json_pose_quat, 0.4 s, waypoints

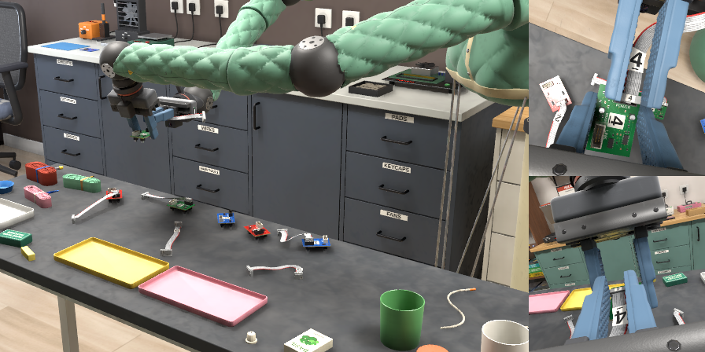R 918 -118 1023, 59 81 1, 81 -59 0, 16. L 936 -101 992, -24 -32 -92, -81 59 0, 39. Camera 942 1724 1521, -15 -93 -34, -99 16 0
{"right": {"position": [0.918, -0.118, 1.023], "rotation": [0.321, -0.629, -0.318, -0.633], "gripper": 0.016}, "left": {"position": [0.936, -0.101, 0.992], "rotation": [0.184, 0.443, -0.873, 0.092], "gripper": 0.039}}

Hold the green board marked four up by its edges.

{"right": {"position": [0.919, -0.117, 1.020], "rotation": [0.324, -0.627, -0.313, -0.635], "gripper": 0.000}, "left": {"position": [0.936, -0.101, 0.993], "gripper": 0.029}}
